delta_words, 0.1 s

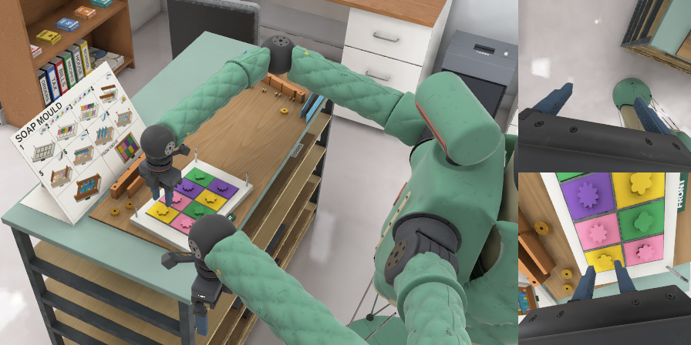R -212 1203 1168, 0 100 0, 84 0 -54, 34. L -43 1026 700, 0 100 0, 32 0 95, 110. Base. Camera 1289, 3 68 73, 100 -5 0

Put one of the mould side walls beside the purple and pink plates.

R right 16 up 18 away 35 cw 5 L right 0 B500500500
